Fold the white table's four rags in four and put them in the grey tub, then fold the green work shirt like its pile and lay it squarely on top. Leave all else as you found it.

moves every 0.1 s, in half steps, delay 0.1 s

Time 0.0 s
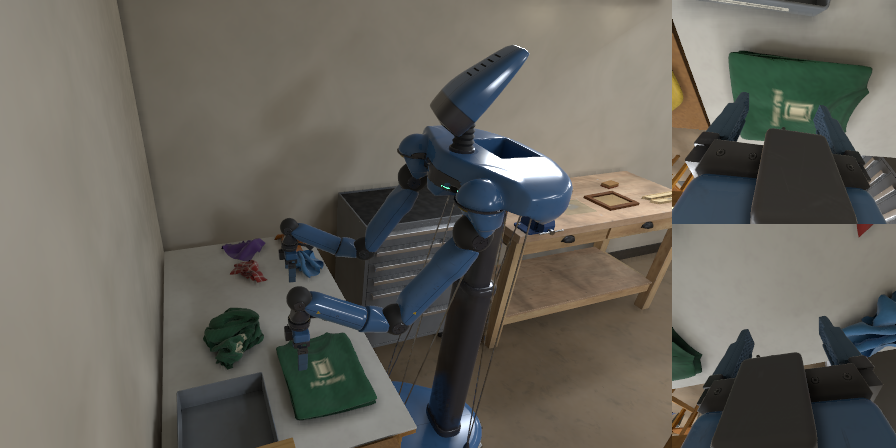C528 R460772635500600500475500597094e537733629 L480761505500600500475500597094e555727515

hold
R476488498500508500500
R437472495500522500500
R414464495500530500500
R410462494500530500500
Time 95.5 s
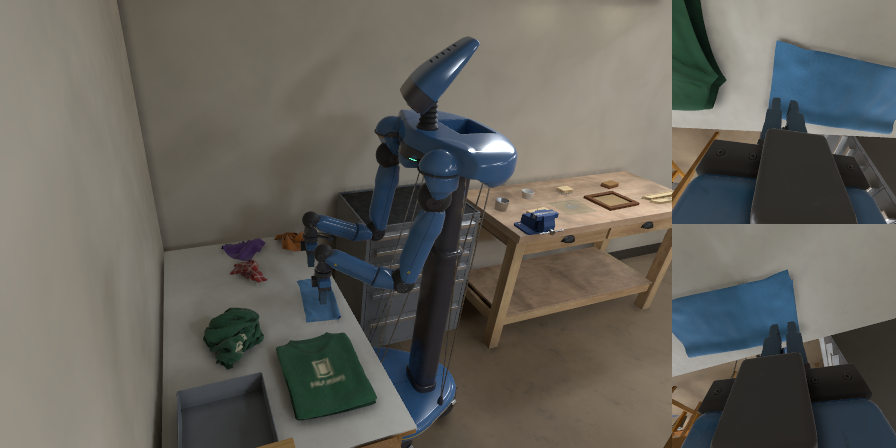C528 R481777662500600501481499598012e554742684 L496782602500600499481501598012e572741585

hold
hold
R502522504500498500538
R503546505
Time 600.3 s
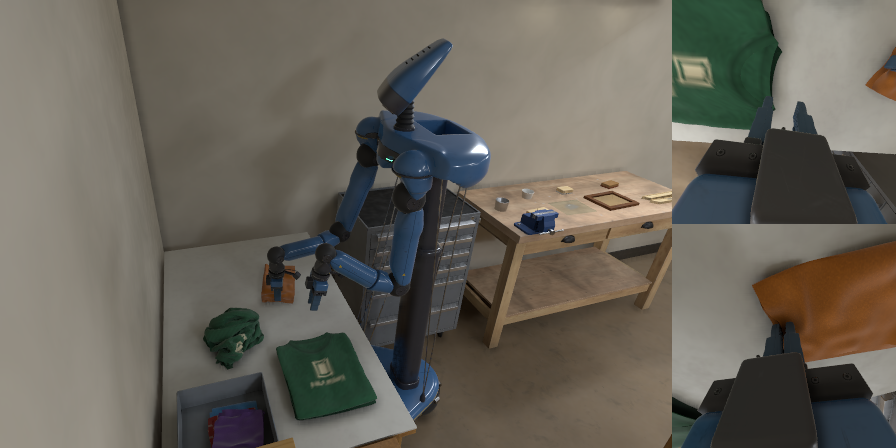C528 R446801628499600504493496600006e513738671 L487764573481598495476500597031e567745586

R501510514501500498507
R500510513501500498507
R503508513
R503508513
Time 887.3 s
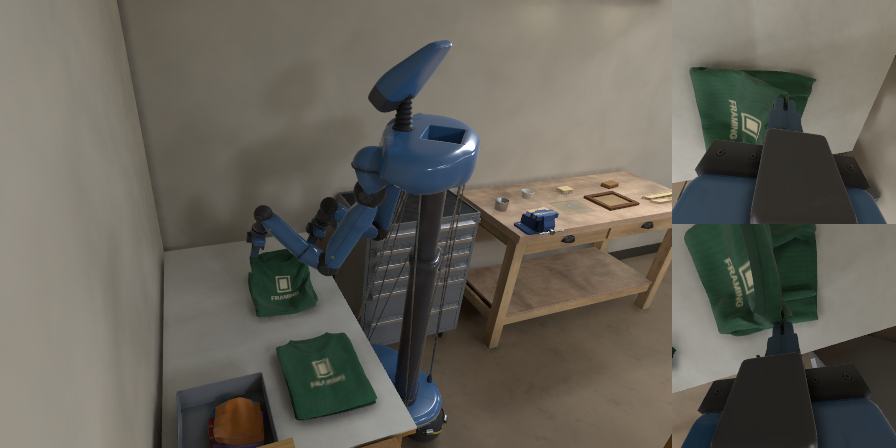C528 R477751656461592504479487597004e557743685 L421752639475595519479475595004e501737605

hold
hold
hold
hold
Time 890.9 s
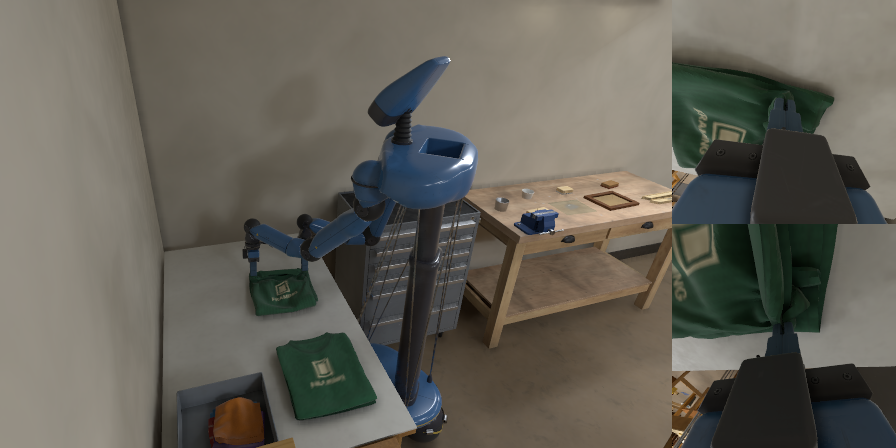C528 R473791671500598480475519595004e550754692 L415791659499599484475515596004e484734625

hold
hold
hold
R501506506494500498500 L501508506497500497500
R504512511491500498500 L502514510494500495500
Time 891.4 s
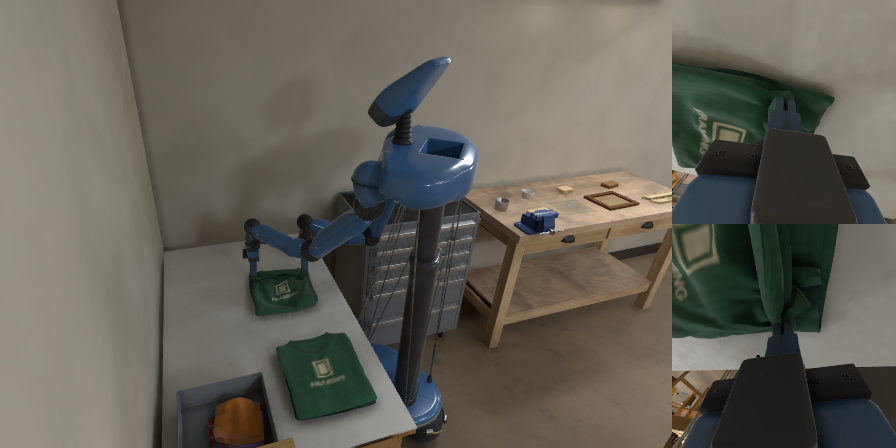C528 R473790671500598480475519595004e550754692 L415790659498599484475515596004e484734625

R504516514491500495500 L503514513491500495500
R504516514491500495500 L501512514493500497500
R504514511493500497500 L501514514493500497500
R505514509493500497500 L501514511493500497500
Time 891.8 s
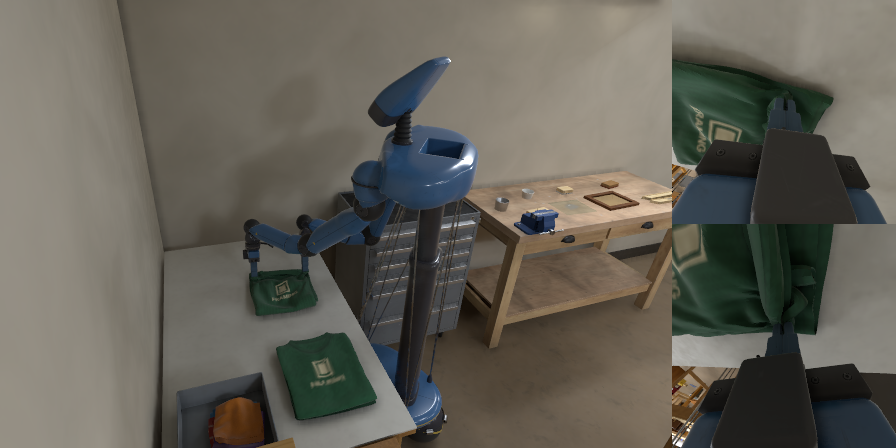C528 R474793674503596474476526593004e550754693 L416793661502598479475521595004e481730629

R502508507 L501508506
R500502503498500499500 L502502501
hold
R501500498
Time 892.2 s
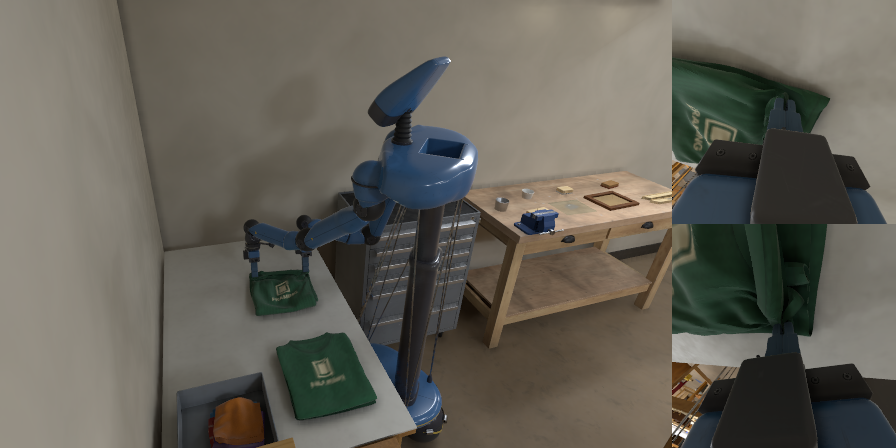C528 R474795675504595470476530592004e550754694 L416795663504597476476524594004e479726632

hold
hold
R500500500500500500528 L500500500498500499528
hold
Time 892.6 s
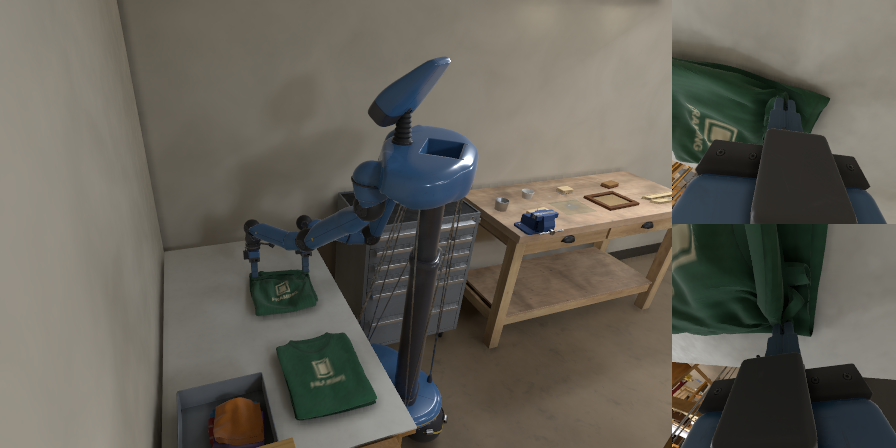C528 R474795675504595470476530592004e550754694 L416795663504597476476524594004e479726632

hold
hold
hold
hold
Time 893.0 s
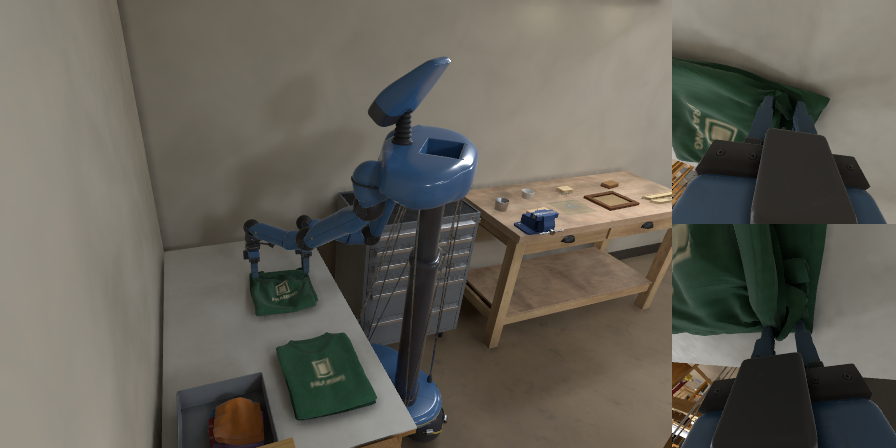C528 R474795675504595470476530592032e550754694 L416795663504597475476525594032e479726632

R502500501 L499500502
R499500504 L498500506
R497500510 L498500509
R497500513 L498500512
R498500512 L498498512
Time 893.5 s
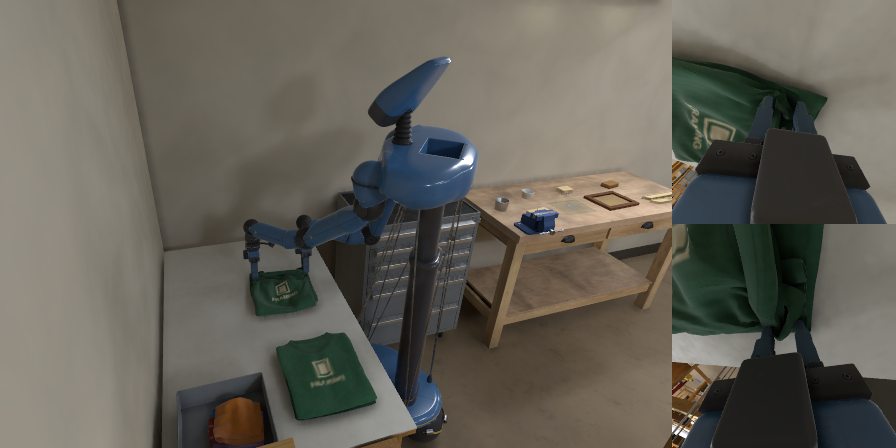C528 R474795676504595470476530592032e550754694 L416795664504597475476525594032e478724633

R497500510 L498498512
R498500509 L497500510
hold
hold
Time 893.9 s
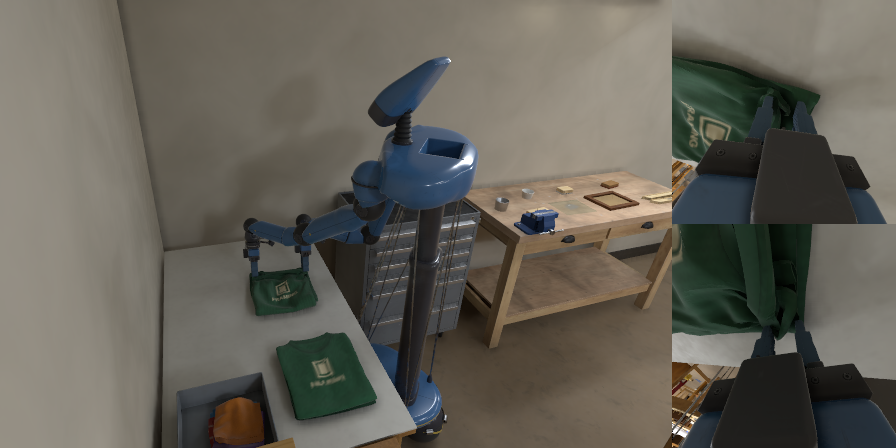C528 R473795679504595470476530592032e549754695 L415795666504597475476525594032e476721636

hold
hold
hold
R494498523507500501500 L495498522512502504500
R488496544516500503500 L489496542524502509500
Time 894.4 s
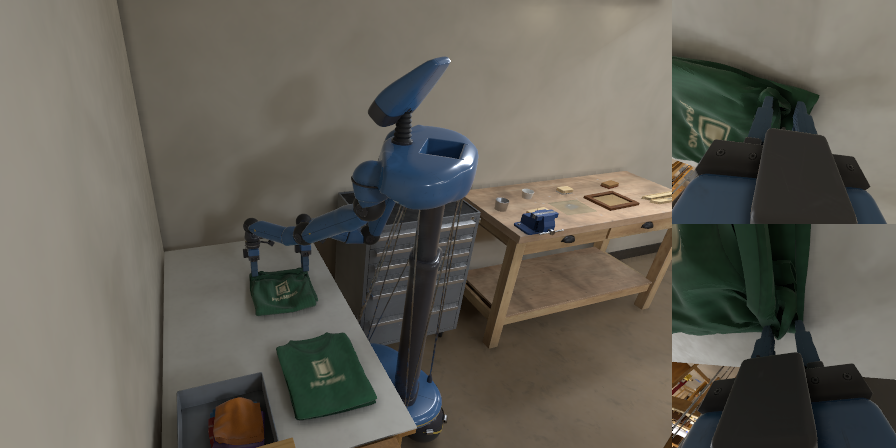C528 R473795679504595470476530592032e549754695 L415795666504597475476525594032e476721636

R488490544517500504500 L489490545524500509500
R491482534516500505500 L491482536519500508500
R493468528513500506500 L496470527515500507500
R495458522512500507500 L500458523512500504500
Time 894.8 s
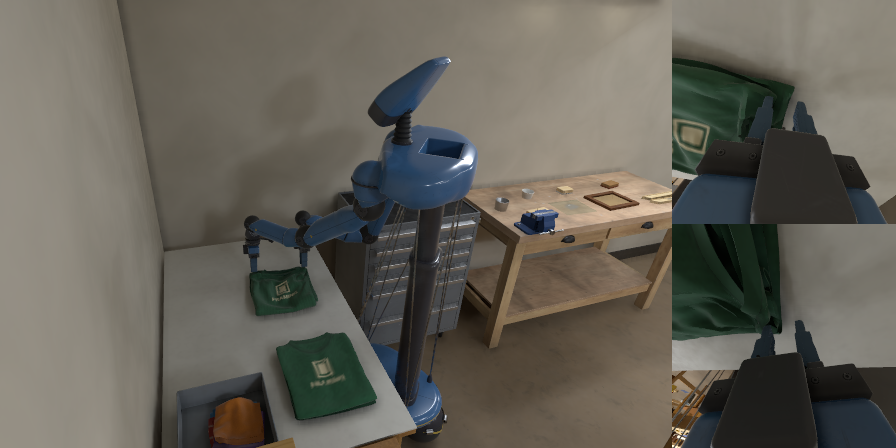C528 R471793687501598482476518595032e548754695 L413793675498600491476508597032e479725634

R496456515510502510500 L500456516509500505500
R498460506507502513500 L504460508507500503500
R499462502505500517500 L509460502503500503500
R500462497503500518500 L511462499
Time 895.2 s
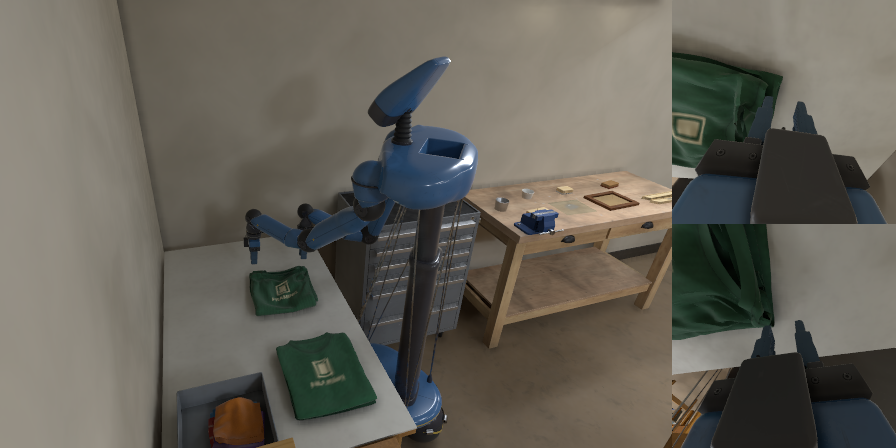C528 R470784691493599489475509596032e548754695 L413784679494600499475500597032e481728633

R503462493504500514500 L515464497499500502500
R508464491502500510500 L518464494
R507464488503500513500 L523464490500500503500
R508464483502502517500 L526466487
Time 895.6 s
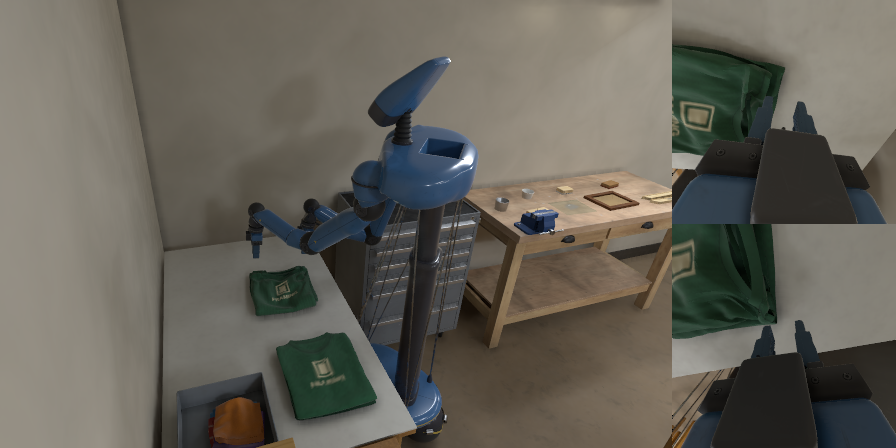C528 R470776690483598491475504597032e552755694 L416776678493600499475500597032e484730632

R512466479501502514500 L528466484499500504500
R516466474502500510500 L531466481501500506500
R517466470501500511500 L533468475505500509500
R515470469499500514500 L531470474506500512500
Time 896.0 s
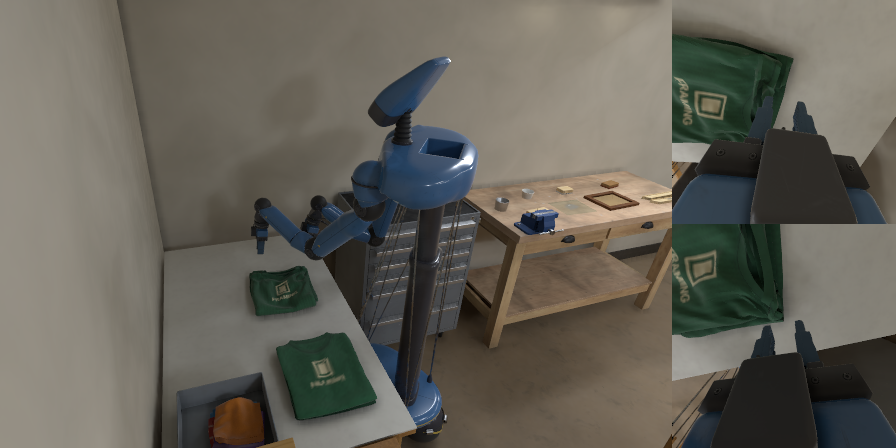C528 R473768685472596493475500597032e556756693 L422768675489599499476498597032e489736629

R509482479500500510500 L519482482504500508500
R503494493
hold
hold
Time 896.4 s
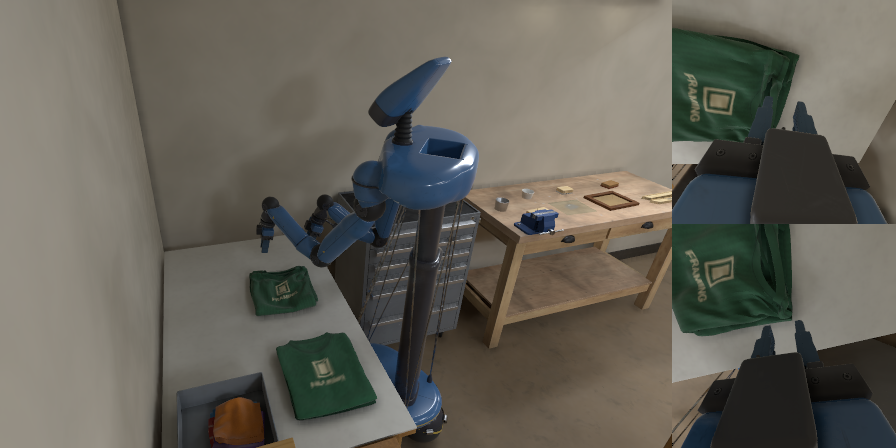C528 R475764681465594493475498597032e559756693 L427764671483598503476493597032e494741625

hold
hold
L502498501
hold
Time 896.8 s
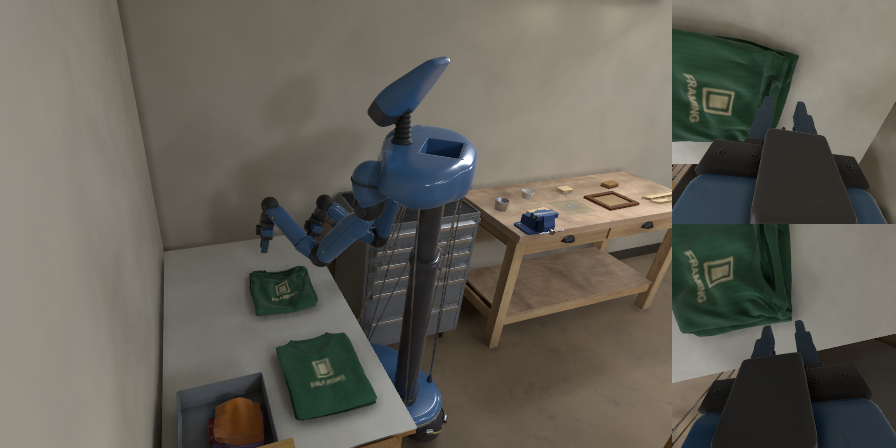C528 R475764681466594493475498597032e559756693 L426764671483599502476494597032e494740626

hold
hold
R500494500 L500494500
R501482498e500482500 L500482500e500482500
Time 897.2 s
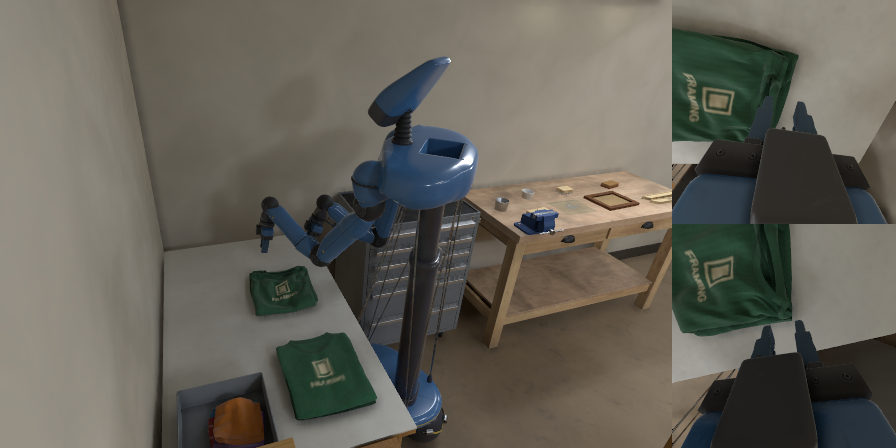C528 R475764681466594493475498597032e559756693 L426764671483599502476494597032e494740626

R501466498e503464500 L500466500e500464500
R501454498e500456500 L500454500e500456500
R503450500e496458499 L501450498e499456502
R500452500e497458500 L500452500e499458502
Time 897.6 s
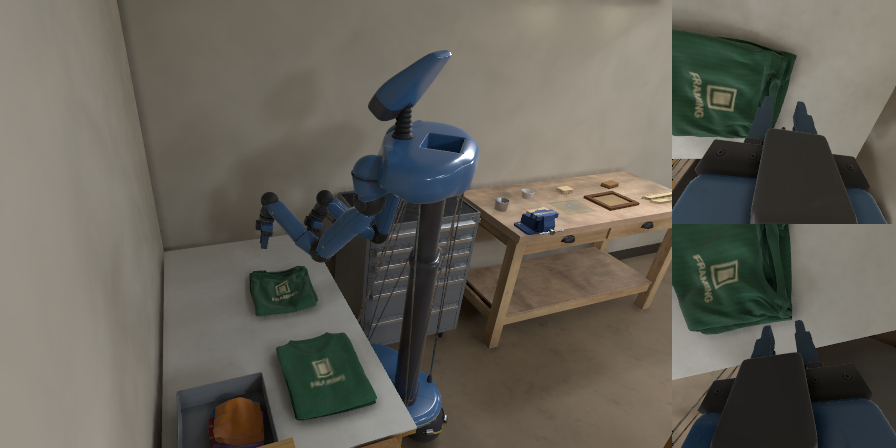C528 R475757681466594493475498597032e559750692 L426757671483599502476493597032e493734626

R499462502e503460500 L500462500e500460500
R499478502e509468502 L500478500e503470497
R500494500
hold
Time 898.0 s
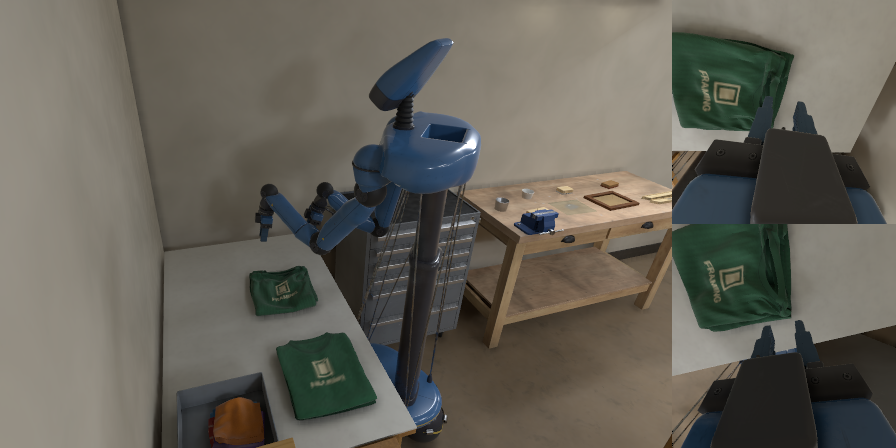C528 R475749681466594493475498597032e559741693 L426749671483599502476494597032e493725626

hold
L500498500
hold
B500500503
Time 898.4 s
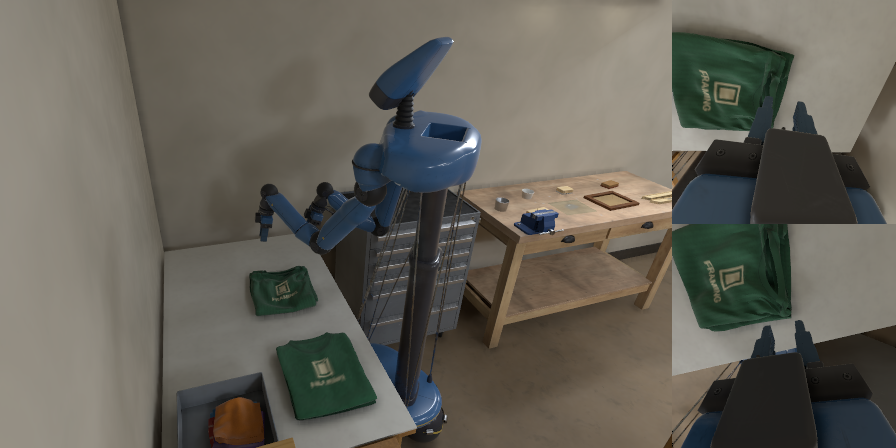C528 R475749681466594493475498597032e559741693 L426749671483599502476494597032e494725626

B500499511
B501499523
B501498535
B501498546
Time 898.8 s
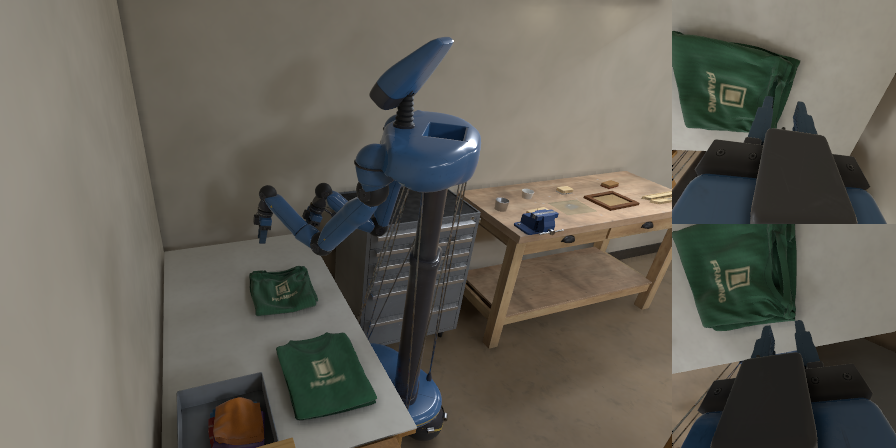C528 R473749676466594491471498596032e557741692 L425749665483599501471494596032e494725623

B502497556
B502497564
B502497569
B502497573
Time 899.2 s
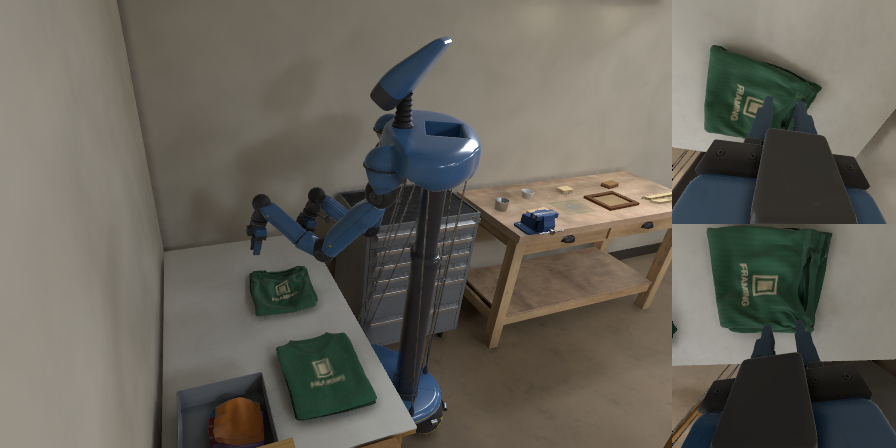C528 R467749659468594485454498589032e548741690 L422749639483599498454494589032e497725612

B503496576
B502496575
B502497573
B502497569
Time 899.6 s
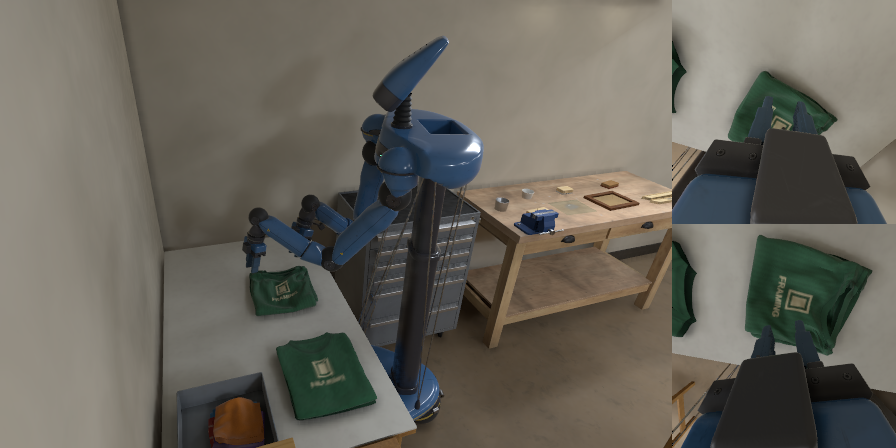C528 R464749636472594479435498576032e536741685 L425749606484599495435493576032e504725597

B502497562
B501498554
B501498544
B501498533
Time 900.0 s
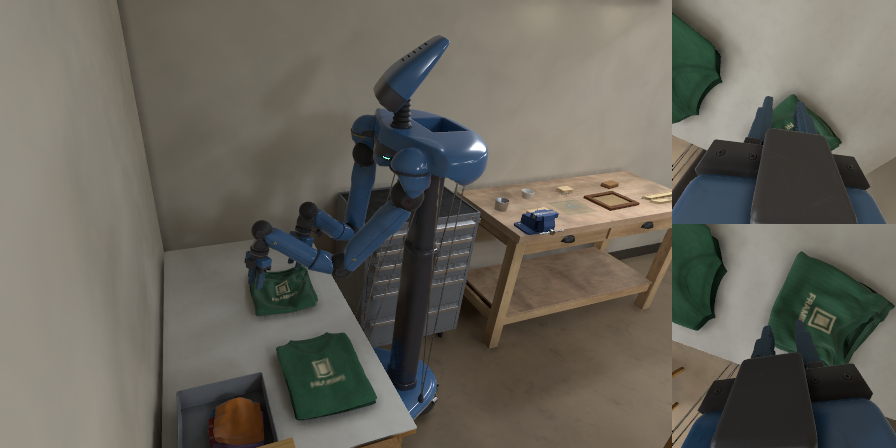C528 R466749617477594474422498563032e527741678 L433749581485599492423493563032e513725585

B501499521
B501500510
hold
hold
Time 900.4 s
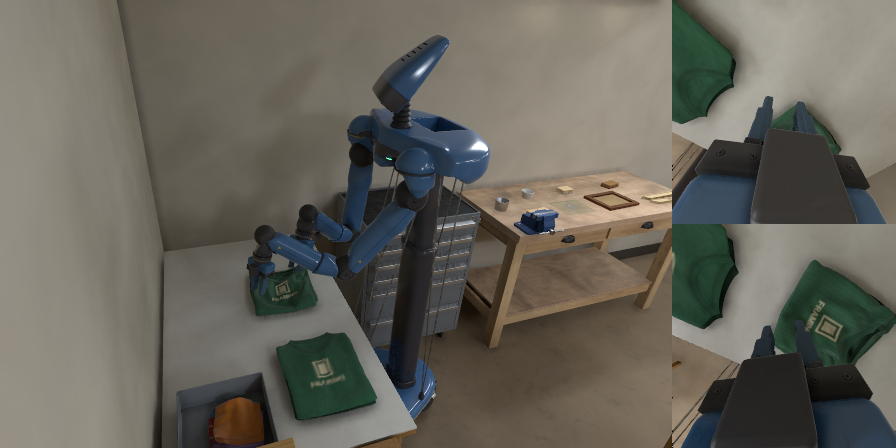C528 R467749612478594473419498558032e524741675 L436749574486599491419493559032e517725582

hold
R481500513500508500533 L537500489498508509532
R460502524501518498500 L572500478496518517500
R457502524504522498500 L584504478497520513500
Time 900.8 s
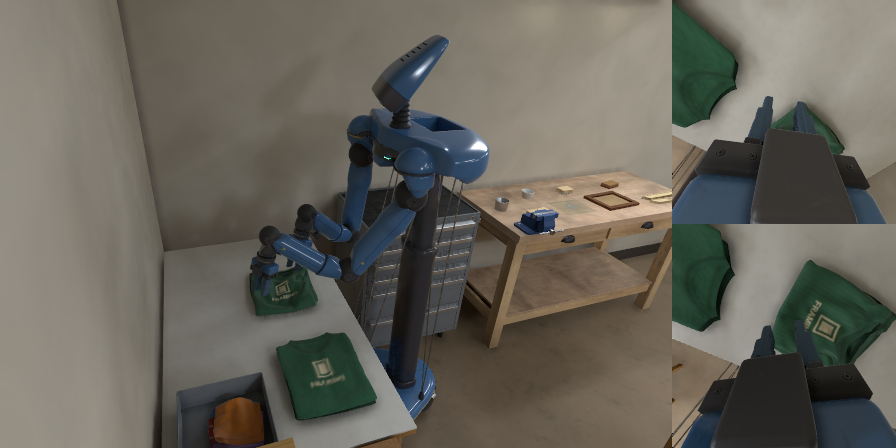C528 R464749614477594474421498562032e524741675 L441749572481598491422491562032e520728582

R460504521507522495500 L583504487496520505500
R457508514505520497500 L578508493496520505500
R456510510503520500500 L570510500495520509500
R458510507504522498500 L567512506495520506500
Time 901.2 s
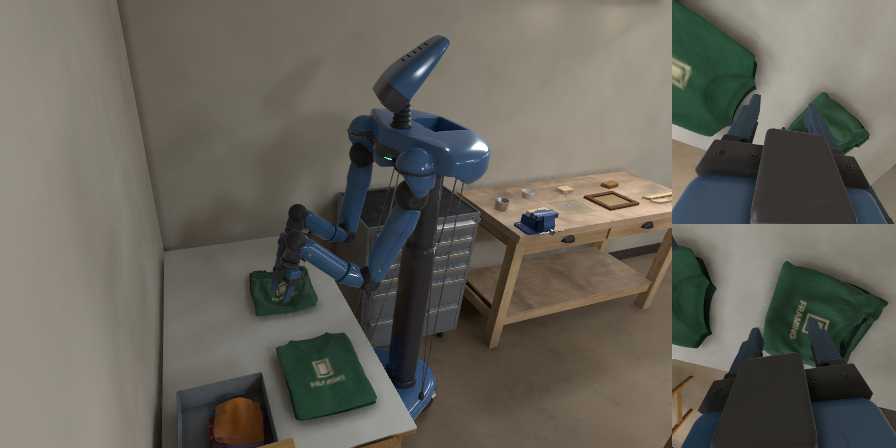C528 R454751618476595481432498574065e519740673 L458750570473596492434487574064e539737581

R463510504507522495500 L565512509494520501500
R464510499504520495500 L564512510497520495500
R464512497503520497500 L561514513499520492500
R465516492507520495500 L556516520501520493500
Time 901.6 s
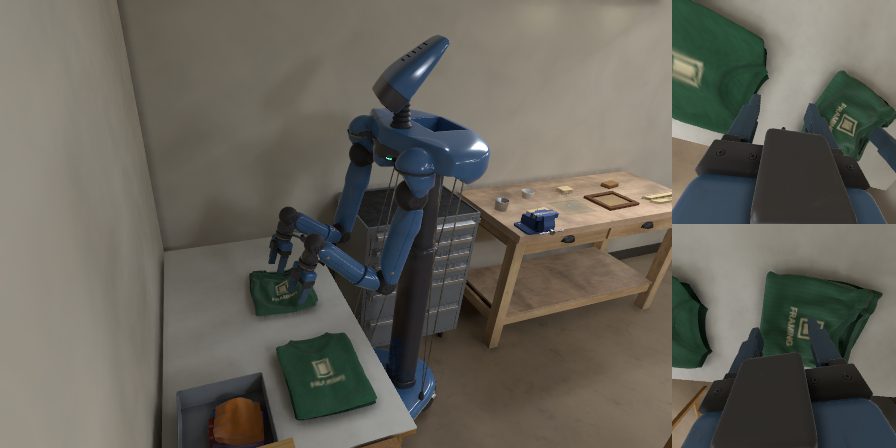C528 R446753619477596488445497584065e513738669 L473753572471596494446490584064e554741582

R468520489509520489500 L553518527502520494500
R470526483511520486500 L548522539504520495500
R472530477511520486500 L542526550505520494500
R475534470511520486500 L539530560506520489500
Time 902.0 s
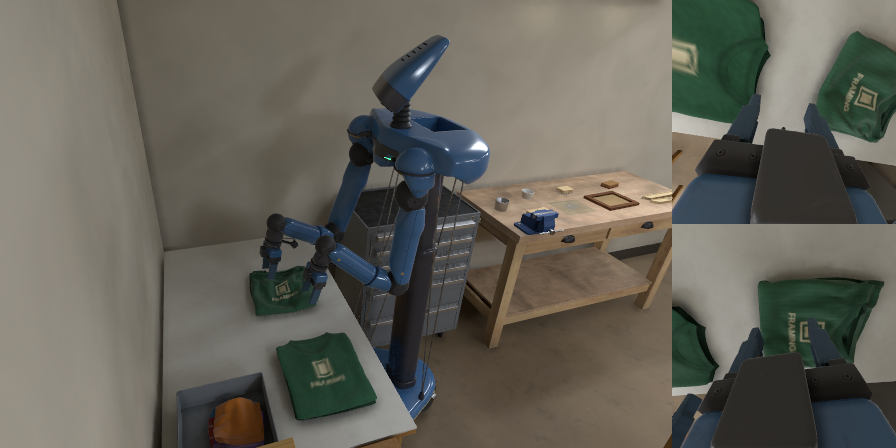C528 R439759615484599498459495591065e506735663 L484758579475597499459490591064e566742584

R476536463511520486500 L536532567506520487500
R476540457509520489500 L532534575504520485500
R477538458507518495500 L526534573504520485500
R487524474504512498500 L518522545503512490500
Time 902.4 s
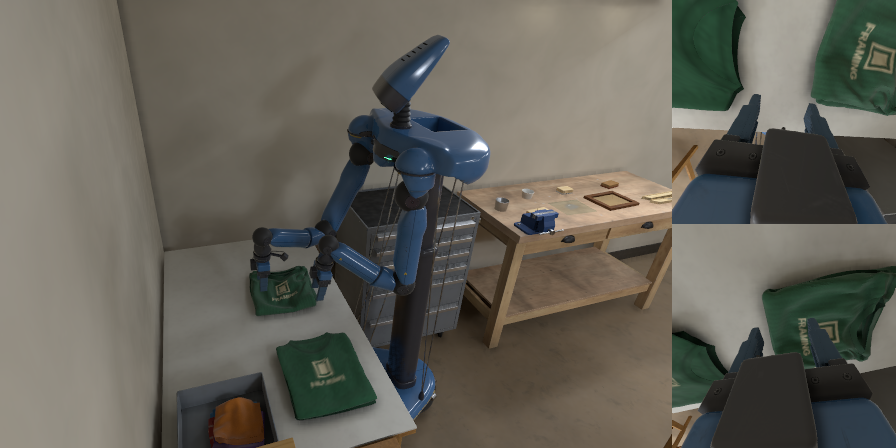C528 R433767607494600508473491596065e497728654 L491765594485599506473490596064e571742584

R496506492500504500500 L506506515
hold
hold
hold
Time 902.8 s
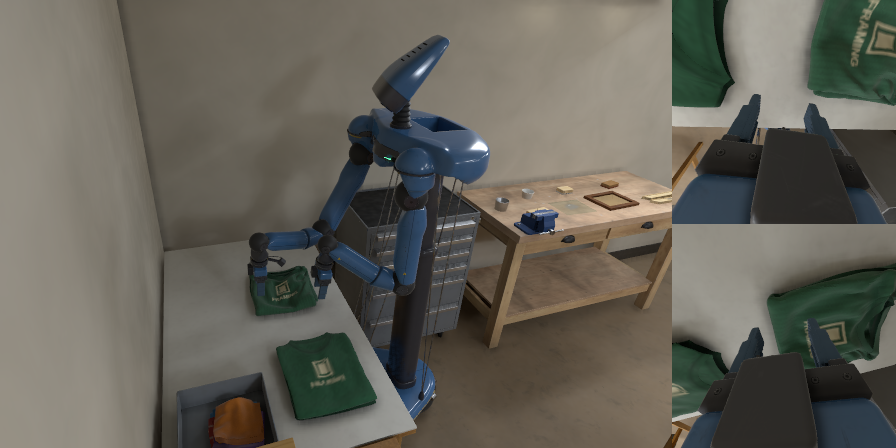C528 R432769605495599509476490596065e494726651 L493767598488599507476490597064e571742584

hold
hold
R500500497
hold
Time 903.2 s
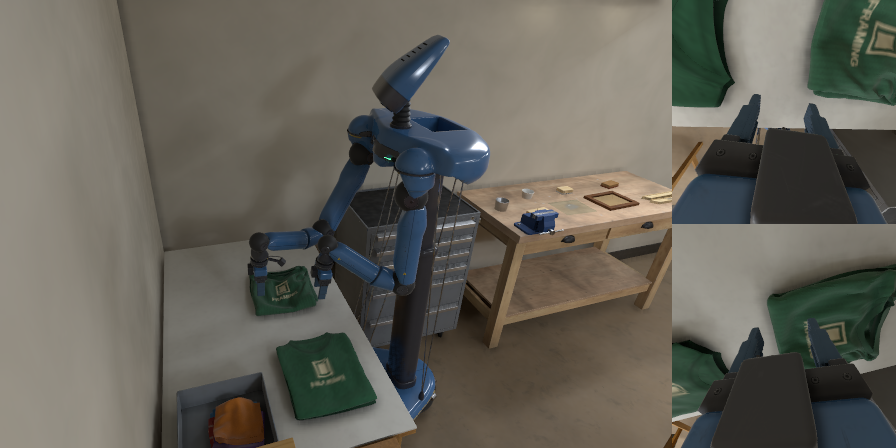C528 R432769605495599509476490596065e494726651 L493767598488599507476490597064e571742584

hold
hold
R500508497 L493510515501500498500
R499516492501500498500 L486522530503502497500
R500522490 L482528535504502495500
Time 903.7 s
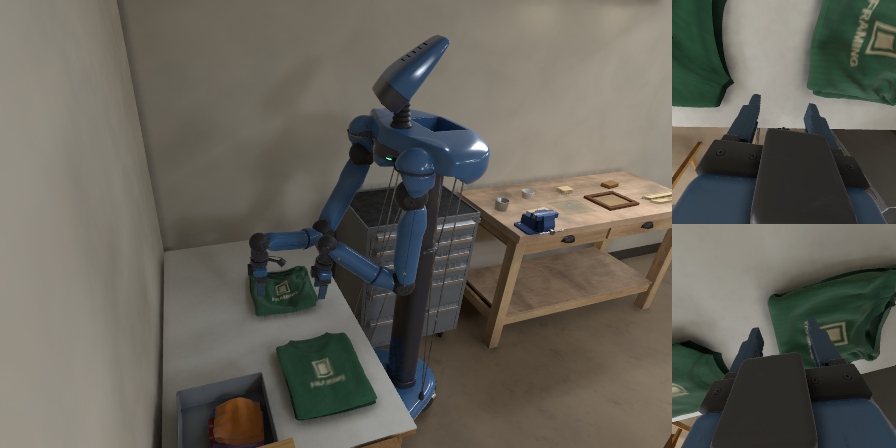C528 R432770604495599509476490596065e494725651 L492768599489599507476490596064e571742584

R499524492503500500500 L482528532504500495500
R498526493 L485530529504500495500
R501526493501500498500 L487532526504500495500
R502528494501500498500 L488532524504500495500
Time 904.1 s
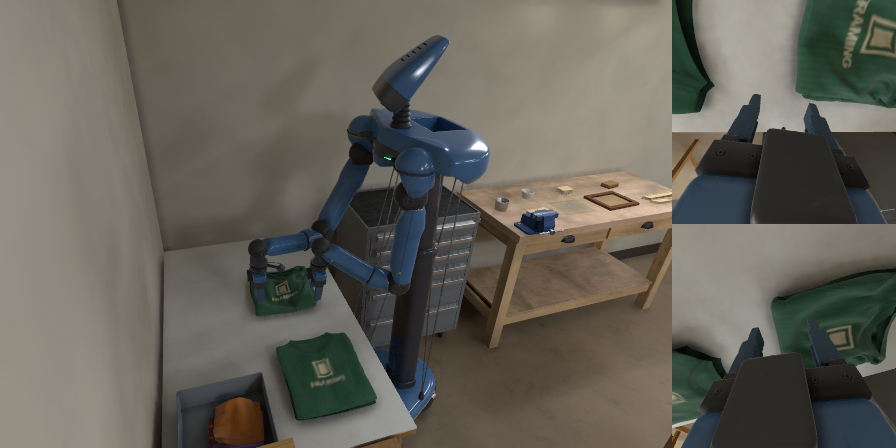C528 R432775602495599511476488596065e493724649 L488774606492599510476488596064e567742585

R499528494 L490532522504500495500
R498530496501500498500 L491534521
R500532497 L491536518501500498500
R498536499 L490538515501500498500
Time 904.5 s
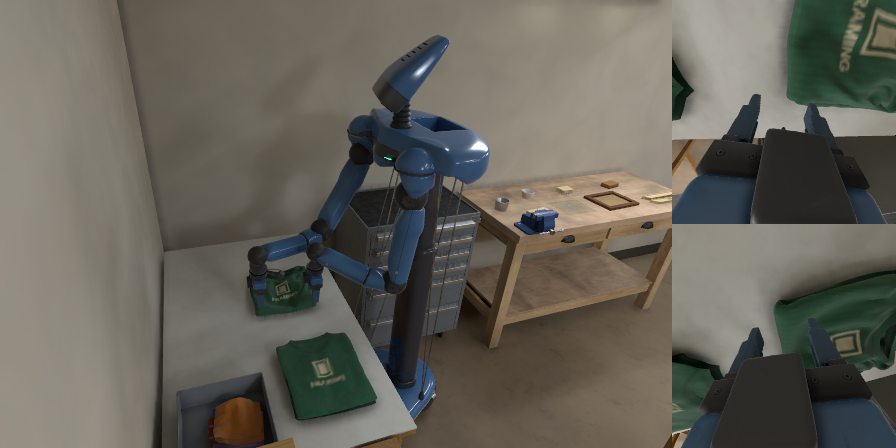C528 R432782601497599512476488596065e493723648 L486782611496599512476487596064e564742586

R500540500 L491538514
R500540500 L494540511
R501542498 L497540507
R501542498 L499540504
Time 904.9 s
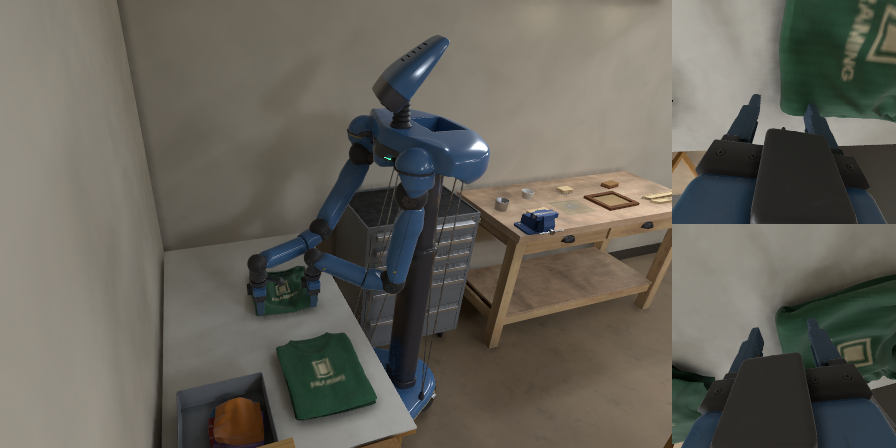C528 R431791601497599512475487596065e492722647 L484791614497599513475487596064e562742586

R500538500 L502536501
R500524500 L501522498
hold
hold
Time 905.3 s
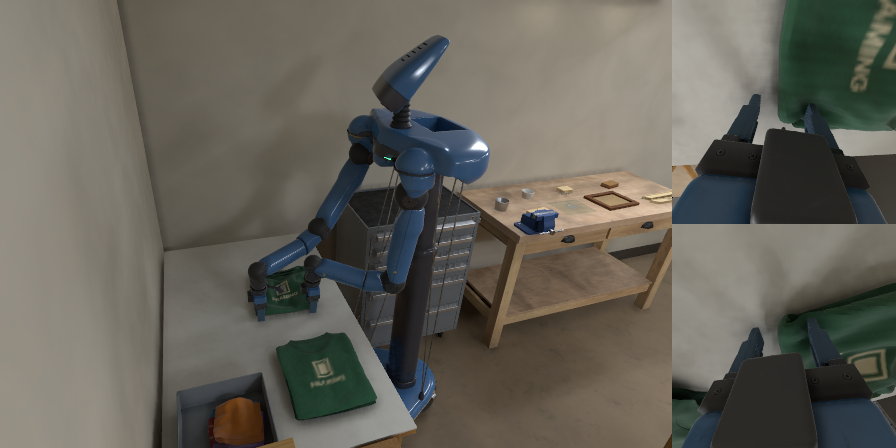C528 R431799601497599512476487596065e490721646 L484798615497599513476487596064e563742586

hold
hold
hold
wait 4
R500504500502500501500 L500504500
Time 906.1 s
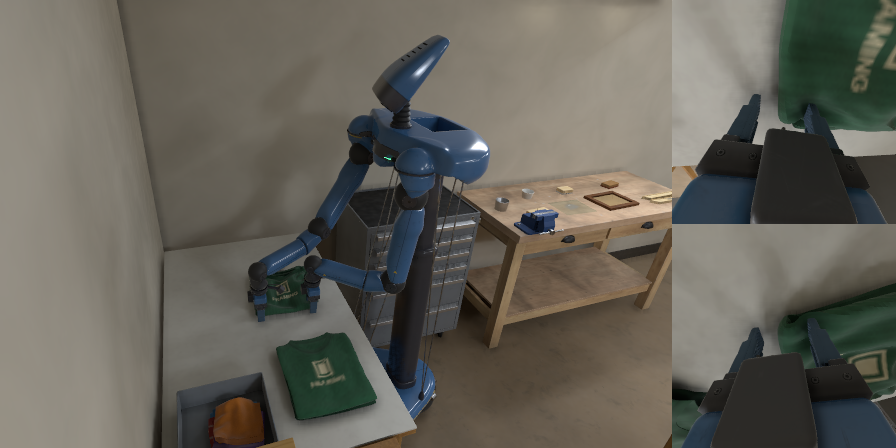C528 R432799601497599512475488596065e490721646 L484798615496599513476487596064e563742586

R500506500 L500508500
R500504500
L500502500498502499500
hold
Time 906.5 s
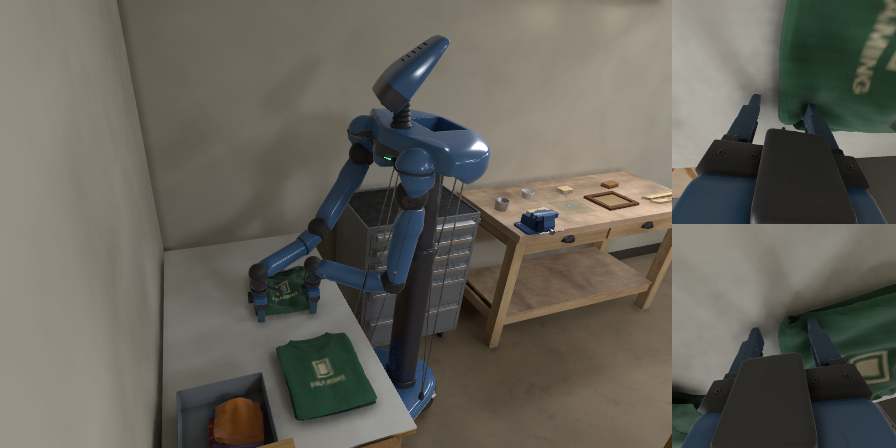C528 R432800601496599513476487596065e490720646 L484799615497599513476487596064e563742586

L502500501500500500500
hold
hold
R500500500500500500497 L500500500500500500497
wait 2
